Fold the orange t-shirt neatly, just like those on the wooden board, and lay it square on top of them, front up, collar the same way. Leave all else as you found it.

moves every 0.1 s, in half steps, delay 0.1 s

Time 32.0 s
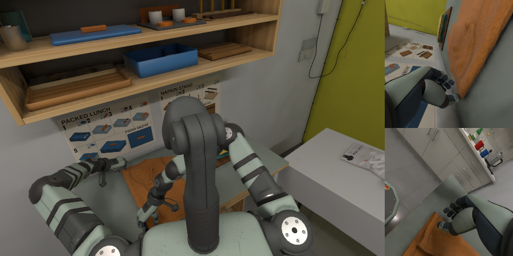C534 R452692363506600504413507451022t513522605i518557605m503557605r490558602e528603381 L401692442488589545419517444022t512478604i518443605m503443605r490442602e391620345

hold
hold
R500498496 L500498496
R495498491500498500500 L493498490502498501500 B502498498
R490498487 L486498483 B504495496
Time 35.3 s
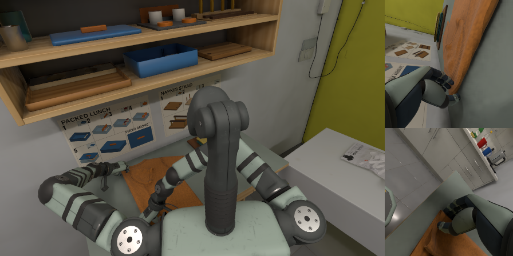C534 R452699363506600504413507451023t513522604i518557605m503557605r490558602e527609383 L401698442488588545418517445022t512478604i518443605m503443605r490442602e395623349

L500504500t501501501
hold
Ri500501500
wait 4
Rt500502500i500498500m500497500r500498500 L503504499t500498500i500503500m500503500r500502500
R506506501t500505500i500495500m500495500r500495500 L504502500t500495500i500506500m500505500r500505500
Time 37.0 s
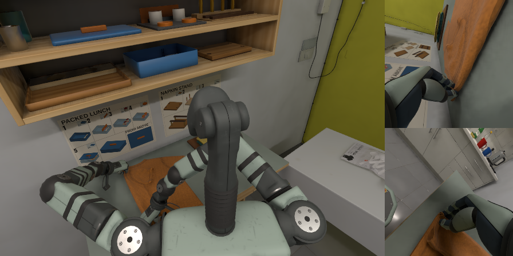C534 R453699364506600504413507451005t512529605i518547606m503546606r490546602e528609384 L402698443488588545418517445002t512470606i518455606m503456606r490454602e396623350

Rt500506500i500492498m500492499r500495500 Lt501492498i499505498m500503499r500506500
Rt501508498i499493498m500495498r500494500 Lt502484495i499510497m501504498r500506500
R505504502t502517494i498488495m501493496 L501504498t503476490i498515494m501507496
Rt503525490i498484493m501490495 Lt504473488i498517493m501508495
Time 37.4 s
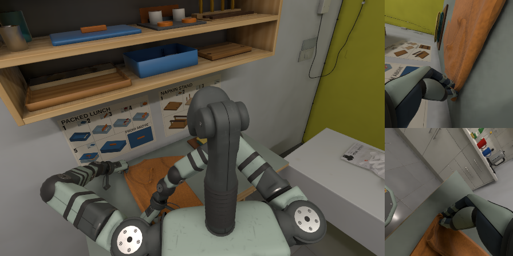C534 R453699364506600504413507451002t512529606i518544606m503544607r490541603e528609384 L402698444488588545418517445000t512469606i519455606m503457606r490461602e396623350

Rt503526489i498483493m501490495 L503504499
R504504500
hold
hold
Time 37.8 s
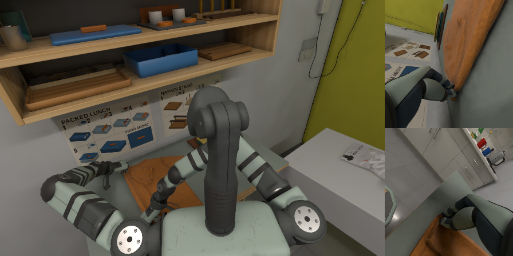C534 R453699364506600504413507451001t513530605i519543606m501543606r490539603e529609384 L402698444488588545419517445000t511469606i517456606m504457606r490462602e396623350

Rt503527489i497484493m503490495
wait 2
R508498501 L504496500
R513490506499500502500 L510490502499500502500
R516482507 L515480506498500504500
R520474509498500504500 L520472509498500504500
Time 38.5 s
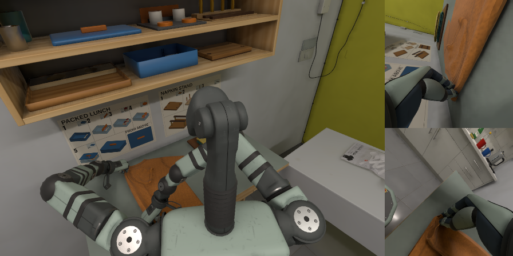C534 R455697365505600504413506451000t512530606i517543606m501542606r490539603e530608385 L403697444487588545418516444000t511469606i517456606m504457606r490462602e396622350

R524470510496500505500 L524470510500500504500
R525470513496500505500 L525470513499500506500
R527470514498500505500 L527468514498500505500
R530468515498500505500 L530466515498500505500
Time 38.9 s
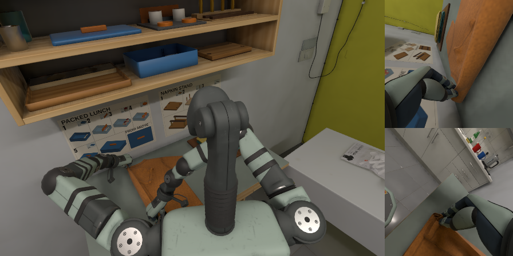C534 R459691368502600501413502451000t512530606i517543606m501542606r490539603e537604387 L408691447484588544418512444000t511469606i517456606m504457606r490462602e398617352

R531466518495500507500 L531464518499500506500
R530466517495500507500 L532464516499500506500
R532466516496500505500 L530466515499500508500
R530466515496500505500 L530464517499500508500
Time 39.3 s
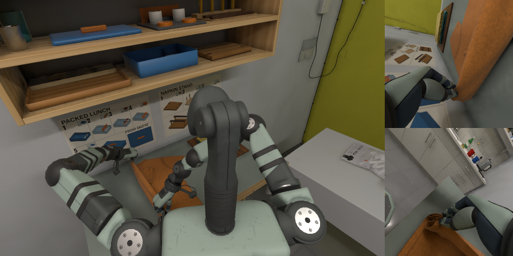C534 R466684372497600498413497451000t512530606i517543606m501542607r490539603e547600389 L415683451480588543417508444000t511469606i517456606m504457606r490462602e402611355

R530466515495500507500 L530464515498500505500
R530466517497500507500 L530464515498500505500
R531468518498500505500 L531466518498500505500
R531468518496500505500 L531466518499500506500
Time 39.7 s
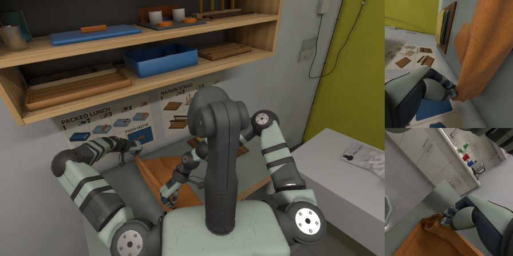C534 R472676376492600495413491451000t512530606i517543606m501542607r490539603e557598390 L421676455475588541417503444000t511469606i517456606m504457606r490462602e407606358

R530468515496500505500 L530466515499500508500
R530468515496500505500e545502502 L530466515499500508500
R530468515495500507500 L530468515498500505500
R531470518497500507500 L532468516498500505500
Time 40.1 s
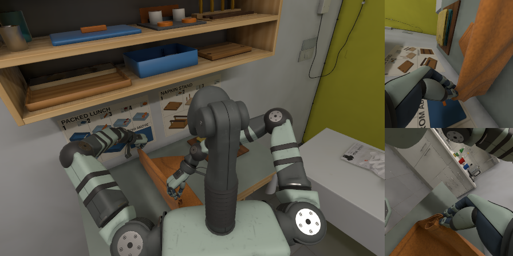C534 R478669380488599492413486452000t512530606i517543606m501542607r490539603e567596389 L427669459471587540417498444000t511469606i517456606m504457606r490462602e413601361

R531472518498500505500 L532472516499500506500
R530478515496500505500 L530478515499500506500
R530486515495500507500 L530486515499500508500
R529492515497500507500 L529492515
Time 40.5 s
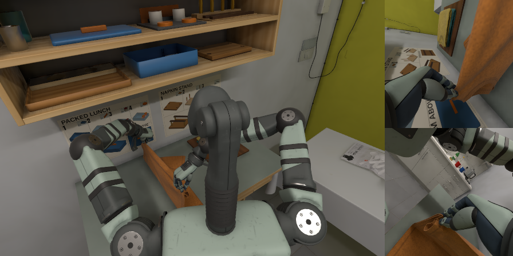C534 R485664384483598489414480452000t512530606i517543606m501542607r490539603e576596388 L434664463467586539417493444000t511469606i517456606m504457606r490462602e419597365

R518496508 L518494510498500504500
hold
hold
hold
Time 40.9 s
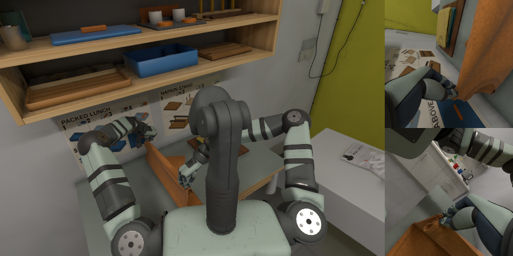C534 R488663386481597488415478453000t512530606i517543606m501542607r490539603e581597388 L437663465465586538417491444000t511469606i517456606m504457606r490462602e424596368

hold
hold
hold
hold
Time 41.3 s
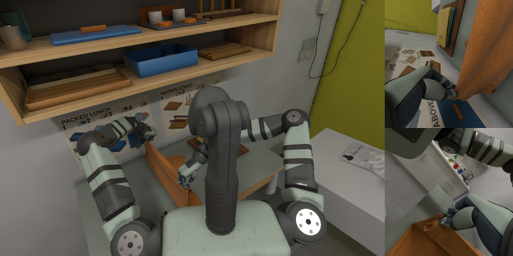C534 R488663386481597488415478453000t512530606i517543606m501542607r490539603e581597388 L437663465465586538417491444000t511469606i517456606m504457606r490462602e424596368

hold
hold
hold
hold
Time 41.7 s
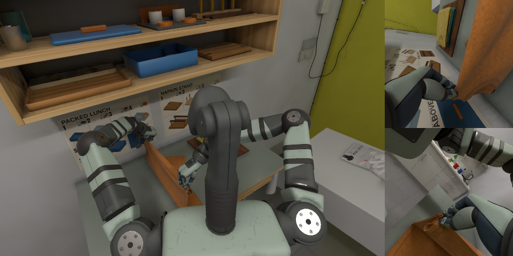C534 R488663386481598488415478453000t512530606i517543606m501542607r490539603e581597388 L436663465465586538417491444000t511469606i517456606m504457606r490462602e424596368

hold
hold
hold
hold
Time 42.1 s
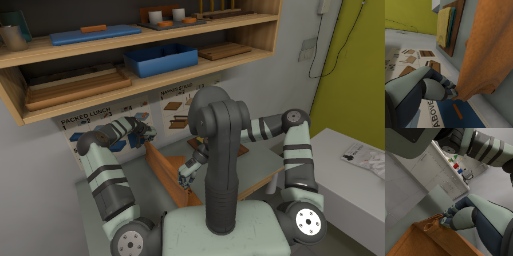C534 R488663386481598488415478453000t512530606i517543606m501542607r490539603e581597388 L436663465465586538417491444000t511469606i517456606m504457606r490462602e424596368

hold
hold
hold
hold
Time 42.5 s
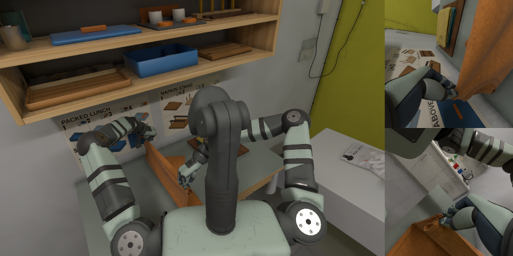C534 R488663386481598488415478453000t512530606i517543606m501542607r490539603e581597388 L436663465465586538417491444000t511469606i517456606m504457606r490462602e424596368

hold
hold
hold
hold
hold
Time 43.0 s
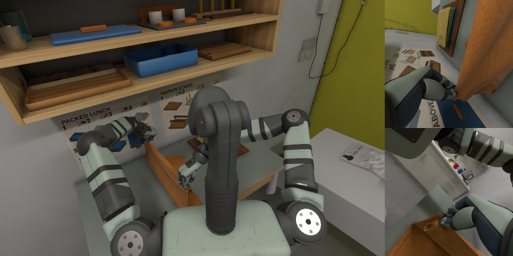C534 R488663386481598488415478453000t512530606i517543606m501542607r490539603e581597388 L436663465465586538417491444000t511469606i517456606m504457606r490462602e424596368

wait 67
R513504506498500504500 L515504506501502503500
R524512515495500507500 L527512514500502504500
R531518518495498507500 L534518517499500506500e527518529
R531522518497498507500 L534520517499500508500e528520530
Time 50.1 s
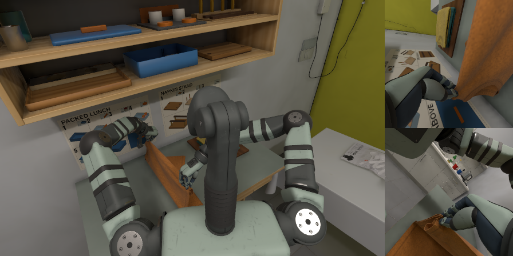C534 R490665388479597487415475453000t512530606i517543606m501542607r490539603e584599389 L439665467464585539417490445000t511469606i517456606m504457606r490462602e426597370

R530524517497500507500 L532522516497500507500
R530526515496500505500 L529524515498500505500
R530526515496500505500 L529526513499500506500
R528528516497500507500 L530526515499500506500
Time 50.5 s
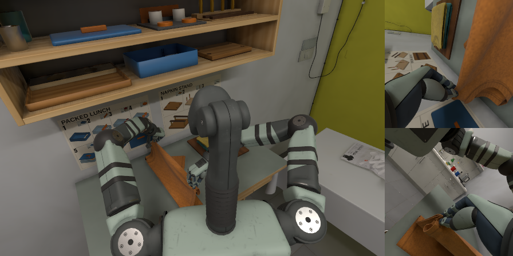C534 R497670392475595484417470453000t512530606i517543606m501542607r490539603e589604390 L446670471460584537418484445000t511469606i517456606m504457606r490462602e432601376

R530528517497500507500 L530528515499500506500
R530528515496500505500t503526489 L530528515499500506500
R530528515496500505500 L530526515499500508500
R530530517498500505500 L530526515499500508500
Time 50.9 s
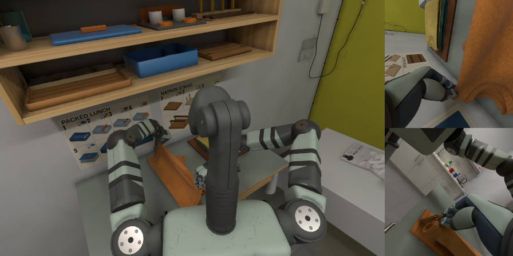C534 R503677396470593481419464454000t512530606i517543606m501542607r490539603e593609390 L452677475456582536419480445000t511469606i517456606m504457606r490462602e440605381

R530528517497500507500 L530528515498500505500
R528528516495500507500 L529528515498500505500
R528528516496500505500 L527528514499500506500
R528528516498500505500 L529528515499502506500
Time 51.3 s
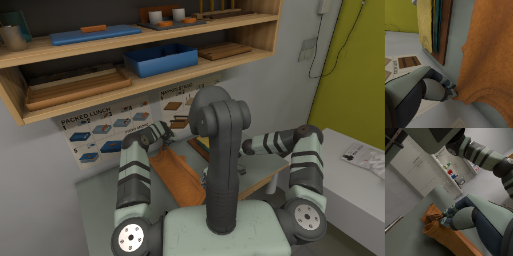C534 R509683400466591478420459455000t512530605i517543606m501542607r490539603e597615391 L459683479451580534420475446000t512469606i517456606m504457606r490462602e449612385

R529528515498500505500 L529526515499502506500
R529528515496500505500 L529526515499500506500
R526526516496500505500 L527526514499500506500
R524524515498500505500 L523524512499500506500
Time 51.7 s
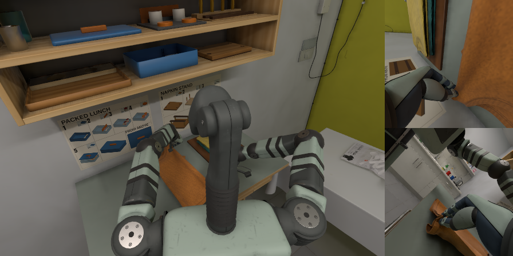C534 R516690404462589475422455456000t512530605i517543606m501542607r490539603e599620391 L465690483448579533421470446000t512469606i517456606m504457606r490462602e459622389

R519522511498500505500 L515522511
R516518507 L516514507500500504500
R511512505499500502500 L518504504
R507508503499500502500 L515502496501502503500e495522502
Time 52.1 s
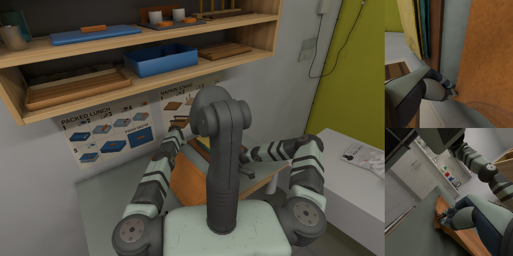C534 R521695407459587474424451457000t512530605i517543606m501542607r490539603e600625391 L469695487445577532422467446000t512469606i517456606m504457606r490462602e469639389

L501502492e486500503
Re501506503 L496500489500500500500
R499502497
hold
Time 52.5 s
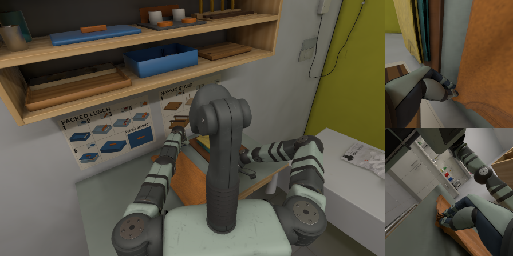C534 R522696408458587473424450457000t512530605i517543606m501542607r490539603e600627391 L471696487444576533422466447000t512469606i517456606m504457606r490462602e468643388

hold
hold
R497498497
R495498496
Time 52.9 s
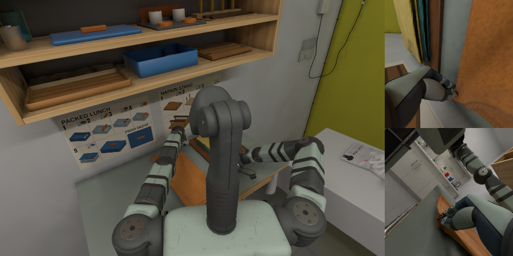C534 R522696408458587473424450458000t512530605i517543606m501542607r490539603e601627391 L471696487444576533423466447000t512469606i517456606m504457606r490462602e468643389

hold
hold
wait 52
R501500498 L499498493502500496500e497478501
R502500501 L502500495503500493500
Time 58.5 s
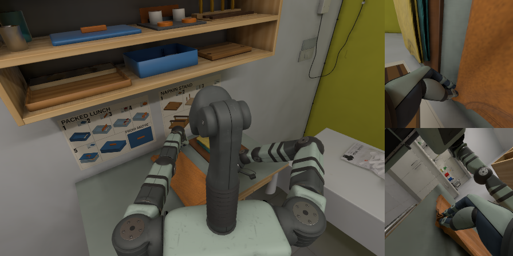C534 R521696408458587473424450458000t512530605i517543606m501542607r490539603e601627391 L471696487444576533423466447000t512469606i517456606m504457606r490462602e468643389

R502500501 L502500495506500492500
R501502498 L501502492505500493500
L501498492504500495500
hold
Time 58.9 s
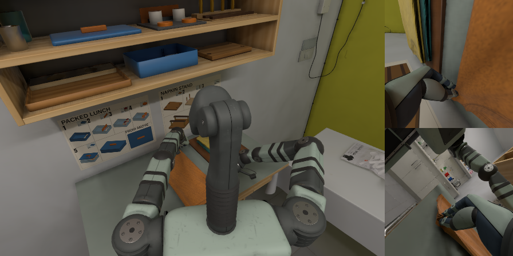C534 R522697408458587473424450458000t512530605i517543606m501542607r490539603e601628391 L472696487448578535421471446000t512469606i517456606m504457606r490462602e467635389

hold
hold
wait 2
R499496497t503525489i499484493m503491495 L498496495t504475489i500515493r500499500
R501494498t502514494i500494497m502499497r499507501 L498494495497500501500t502486494i500506497m500499498r499492501
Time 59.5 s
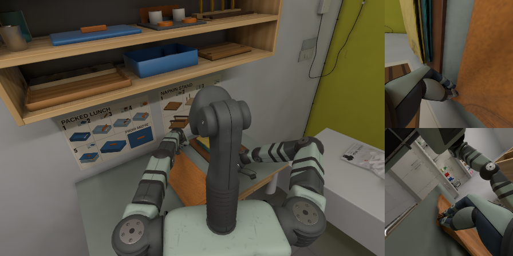C534 R522697408458587473424450458000t512530605i517543606m501542607r490539603e601628391 L472697487449578536421473446000t512469606i517456606m504457606r490462602e467633389

R501494498t501498498i501510501m501510499r499516500 Lt502503498i501492500m500488500r499483501
R501494498t500488499i500512499m501517499r499521499 L501496494t502513499i502484500m500484500r499479500
Rt500486500i500517499m501517499r500515499 Lt501515500i502483500m500484500r500484499
R501496498r501509499 L500496491i501488499m500491500r501491499
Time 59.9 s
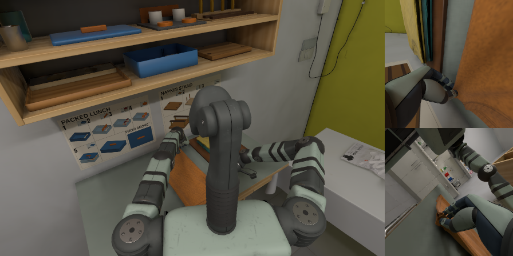C534 R522696408458587473424450458009t513529604i518550606m502551606r489551603e601627391 L472696488448578535421472446008t513470604i517450606m504448605r489448603e467636389

R501496498t500495500i500507500m501504500r501504500 L499494493t500505500i500496499
R500496500i500501500 L499494493
Rm500499500
R501496498 L499496493
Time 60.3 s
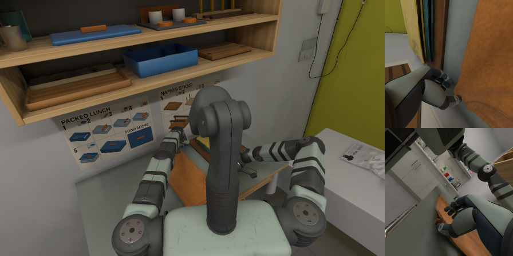C534 R523695409458587473424450458031t513518604i518561605m504561605r490561602e601627390 L473696488448578535421472446030t513482604i518439605m503439605r490439602e468635389

R506490501 L503488493
R511482505 L506476492
R514476508499504497500 L507468490502496496500
R516470509501508494500 L508464486502490495500
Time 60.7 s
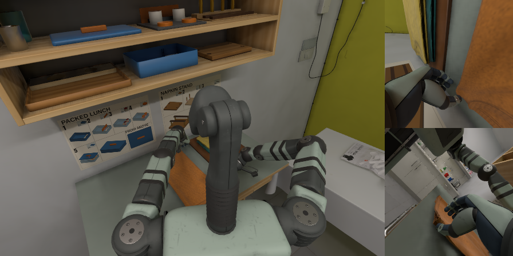C534 R524693409458587473424450458031t513518604i518561605m503561605r490561602e602626390 L473693487448578535421472446030t513482604i517439605m503439605r490439602e468632389

R510468507502510490500 L508464482503486493500
R504468506502512486500 L506464481502484490500
R499470506503514484500 L504468482503484488500
R497474507502514486500 L501472483502482490500
